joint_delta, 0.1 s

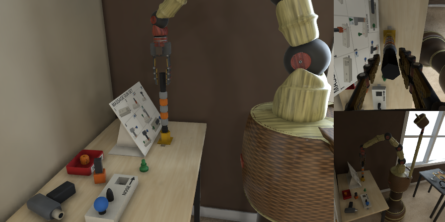R joints 33 21 21 85 0 53 -122, 553 -333 1093, -1 1 -100, -100 1 1, 44. Torso joints 309. Base. Camera 340 821 1370, 16 -92 -35, -99 -15 -4

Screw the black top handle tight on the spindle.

R500501500498499503398460 B500500500
